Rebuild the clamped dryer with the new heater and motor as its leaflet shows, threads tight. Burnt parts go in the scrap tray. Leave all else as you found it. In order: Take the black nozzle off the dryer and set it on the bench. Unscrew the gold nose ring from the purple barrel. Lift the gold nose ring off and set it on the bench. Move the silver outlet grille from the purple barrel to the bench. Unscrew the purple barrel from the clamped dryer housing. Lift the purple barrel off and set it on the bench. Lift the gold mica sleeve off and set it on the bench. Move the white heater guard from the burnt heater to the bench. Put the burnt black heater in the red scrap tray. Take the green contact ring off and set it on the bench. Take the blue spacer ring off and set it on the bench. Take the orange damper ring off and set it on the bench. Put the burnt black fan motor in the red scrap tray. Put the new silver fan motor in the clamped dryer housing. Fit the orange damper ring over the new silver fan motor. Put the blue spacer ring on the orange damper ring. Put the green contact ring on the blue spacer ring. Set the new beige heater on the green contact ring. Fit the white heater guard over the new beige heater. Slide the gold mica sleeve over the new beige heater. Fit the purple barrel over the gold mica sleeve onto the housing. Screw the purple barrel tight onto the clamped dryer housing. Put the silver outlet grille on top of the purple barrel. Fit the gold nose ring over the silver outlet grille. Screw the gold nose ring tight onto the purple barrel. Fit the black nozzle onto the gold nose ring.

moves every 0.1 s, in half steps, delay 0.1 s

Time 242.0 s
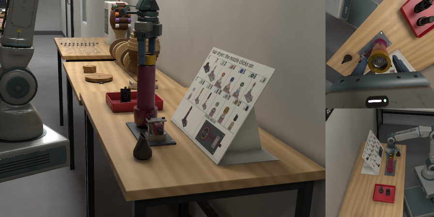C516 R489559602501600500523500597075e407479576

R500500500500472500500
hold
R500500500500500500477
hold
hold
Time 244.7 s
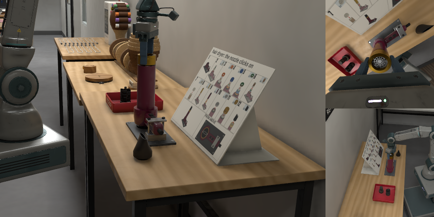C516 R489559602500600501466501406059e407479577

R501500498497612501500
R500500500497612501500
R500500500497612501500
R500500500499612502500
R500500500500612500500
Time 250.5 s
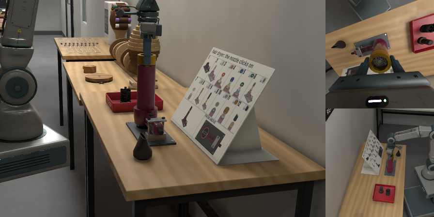C516 R489559602500600500492500600059e407479576

R500500500500594500500
R500500500500610500500
R500500500500610500500
R500500500500612500500
R500500500498612499500
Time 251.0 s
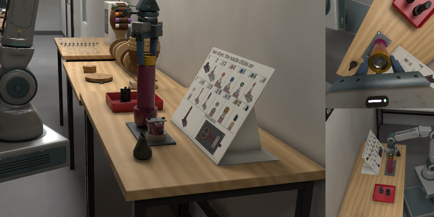C516 R489559602500600500562500578059e408479576

R500500500498612499500
R500500500498612499500
R500500500498612499500
R502500501498610499500
R502500501498610499500
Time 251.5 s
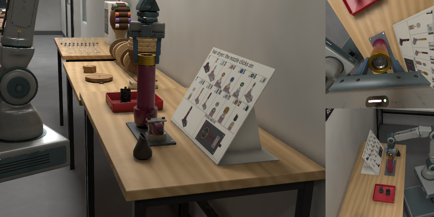C516 R489559602500600500597500475059e408479577

R502500501498612499500
R502500501498612499500
R502500501498612499500
R502500501498612499500
R503500499498612499500
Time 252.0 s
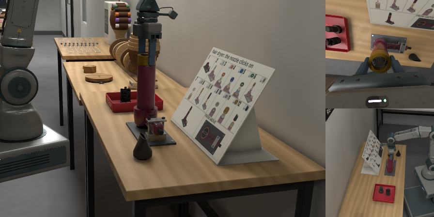C516 R489560602500600501537501407059e407479577

R501500498498610499500
R501500498496610498500
R501500498497612501500
R500500500497612501500
R500500500497612501500
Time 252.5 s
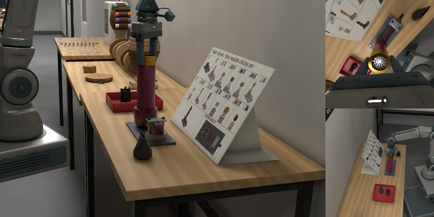C516 R489560602501600501439501421059e407479577

R500500500497612501500
R500500500497612501500
R500500500499612502500
R500500500500612500500
R500500500500610500500
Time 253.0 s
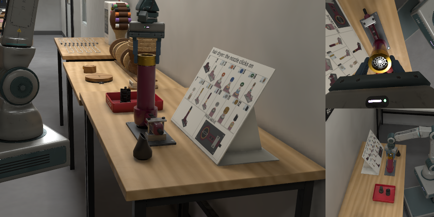C516 R489560602501600500401501514059e407479577

R500500500500610500500
R500500500500604500500
R500500500500566500500
R500500500500524500500
hold
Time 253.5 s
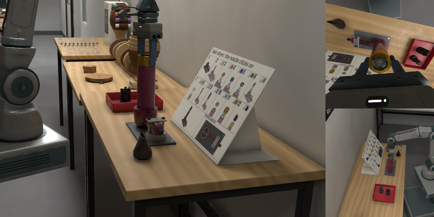C516 R489560602500600500449500586059e407479578

hold
R500500500500500500515
hold
hold
hold
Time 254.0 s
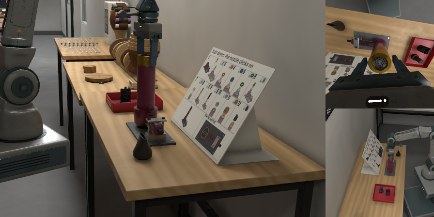C516 R489560602500600500451500587074e407479578

R500500500500492500500
R500500500500456500500
R500500500500418500500
R500500500500400500500
R501500498499398502500
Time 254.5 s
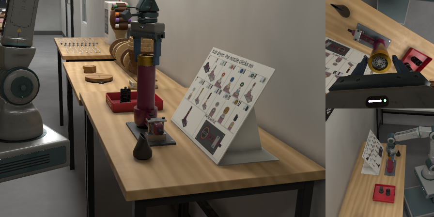C516 R489560602501600500420500560074e407479577

R501500498499396502500
R500500500502396501500
R500498500502396501500
R500498500500396500500
R500500500500396500500
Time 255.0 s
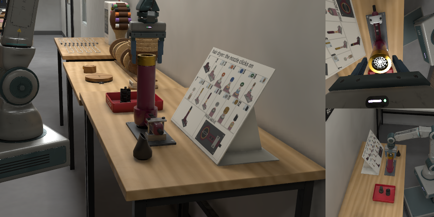C516 R489560602500600500405500468074e407479577

R500500500500396500500
R500500500500396500500
R500500500499396502500
R500500500499396502500
R500500500500396500500
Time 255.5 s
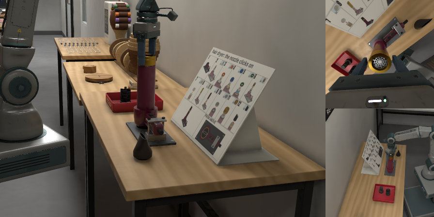C516 R489560602500600500474500403074e407479577

R500500500502396501500
R500500500502396501500
R500500500500396500500
R498500499500396500500
R500500500500396500500
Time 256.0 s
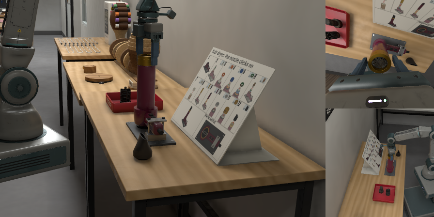C516 R489560602500600500565500424074e407479577

R502500501500398500500
R500500500500398500500
R498500499500396500500
R500500500500396500500
R500500500500396500500
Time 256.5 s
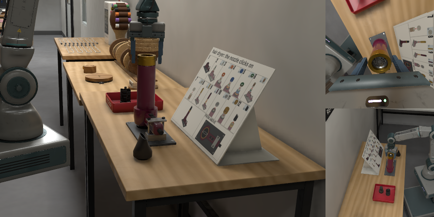C516 R489560602500600501599500511074e407479576

R500500500500396500500
R500500500500396500500
R500500500500396500500
R500500500500396500500
R500500500500396500500
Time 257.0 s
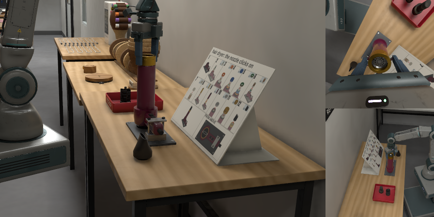C516 R489560602500600500547500588074e407479576

R500500500500404500500
R500500500500440500500
R500500500500478500500
hold
R500500500500500500460
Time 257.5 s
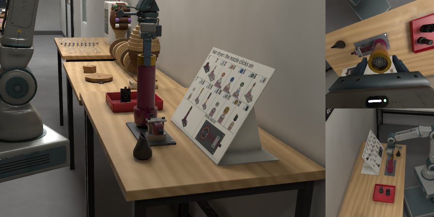C516 R489560602501600500492500600074e407479576

R500500500500500500460
R500500500500500500460
R500500500500500500490
R500500500500500500490
R500500500500500500490
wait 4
R500500500500546500500
R500500500500590500500
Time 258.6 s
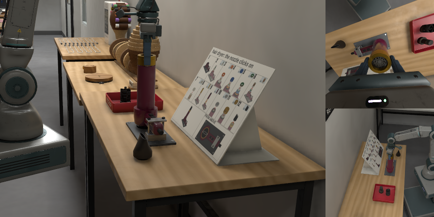C516 R489560602501600500496500600059e407479576

R500500500500606500500
R500500500500608500500
R502500501500608500500
R502500501500608500500
R502500501498608499500
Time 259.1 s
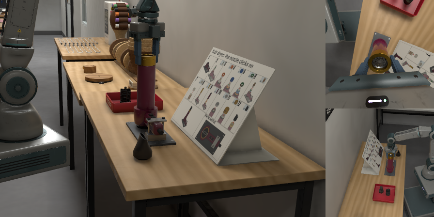C516 R489560602500600500582500558059e408479576

R502500501498608499500
R502500501498608499500
R502500501498608499500
R502500501498608499500
R502500501498608499500
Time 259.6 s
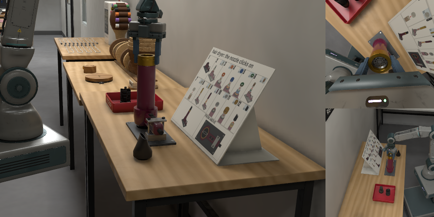C516 R489560602500600500592500462059e408479577

R502500501498608499500
R503500499498608499500
R503500499498608499500
R503500499498608499500
R503500499498608499500
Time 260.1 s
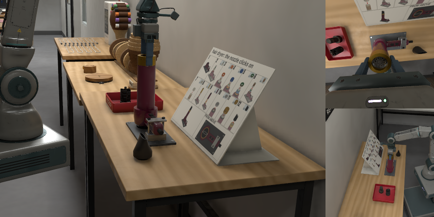C516 R489560602500600501516501401059e408479577

R503500499498608499500
R503500499498608499500
R503500499498604499500
R503500499497580501500
R503500499497552501500
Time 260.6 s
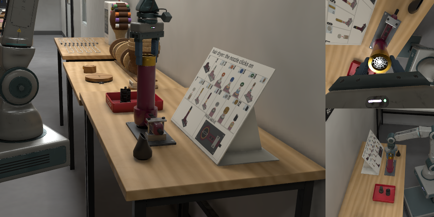C516 R489560602500600501428501431059e407479577

R501500498497528501500
hold
hold
R503500499497506501500
R503500499497512501500
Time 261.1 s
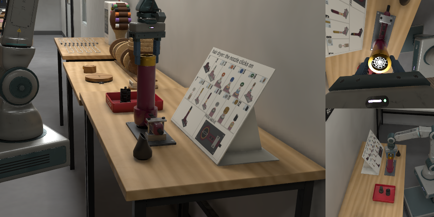C516 R489560602501600501417501445059e407479577

R500500500497514501500
R500500500499514502500
R501500498499510502500
hold
hold
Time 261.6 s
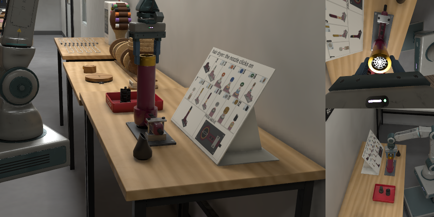C516 R489560602500600501413501450059e407479577

R502500501500506500521
hold
hold
R500500500
R498484499
R500458500
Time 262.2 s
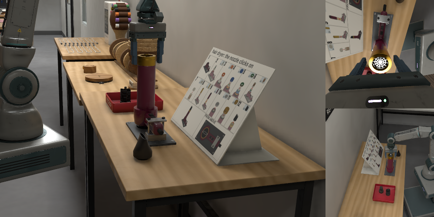C516 R489560602500600501412501452080e407479577

R500438496499494502500
R500430487499484502500
R501444469500474500500
R500468445500470500500
R502494428500468500500
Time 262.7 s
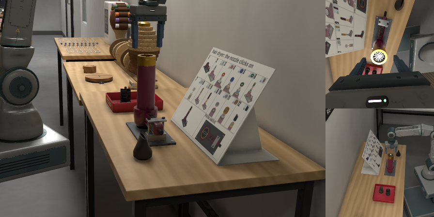C516 R489546599500600500418500443080e405478575

R501516421500466500500
R500530423500464500500
R501538426500464500500
R500544428499464502500
R500546428499464502500
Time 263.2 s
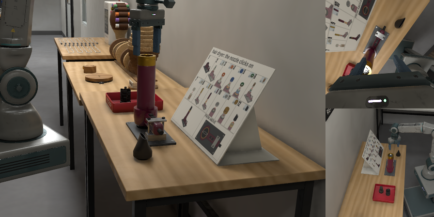C516 R490550579500600500440501420080e403478572

R500550432500464500500
R501552435500464500500
R501554435500464500500
R502556437500464500500
R501558439500464500500
